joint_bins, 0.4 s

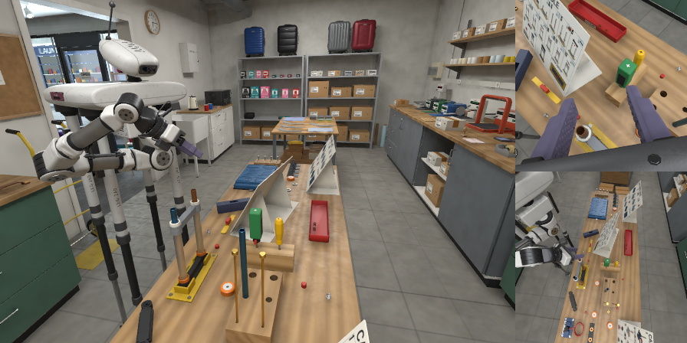R joints 95 97 -54 118 -39 78 -45, 582 -73 448, 28 67 -69, 96 -24 15, 52. Torso joints 681. Base. Camera 1246 -590 685, -58 73 -35, 79 61 -3

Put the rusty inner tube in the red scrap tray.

176 88 99 187 106 81 159 119 128 128 128 128
